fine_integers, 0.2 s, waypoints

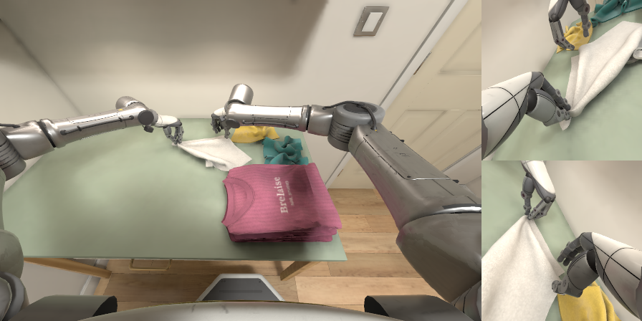R 734 88 828, 0 0 -100, 71 70 0, 42, tips 14 22 134, 25 79 135, 7 80 135, -11 80 131. L 723 297 795, 0 0 -100, -70 71 0, 0, tips 17 -39 135, 26 -54 136, 9 -55 137, -11 -52 132. Base. Head 0 49. Camera 135 2 1327, 66 0 -76, 0 -100 0
73419,8806,82844,12132,28969,-19,4185,1384,2161,13381,2454,7943,13510,657,7990,13515,-1131,8037,13150,72320,29697,79511,-11880,29061,-15,0,1659,-3935,13535,2637,-5412,13575,925,-5504,13678,-1131,-5163,13155,0,0,0,-2,8515

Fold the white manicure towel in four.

73175,7505,82802,12136,28997,-33,4141,1335,2167,13373,2457,7937,13512,660,7963,13517,-1134,8075,13149,72093,28371,79537,-11863,29064,-19,0,2158,-7916,11609,1885,-3225,12478,530,-4169,12945,-1132,-5232,13154,164,1118,-2,-26,8513
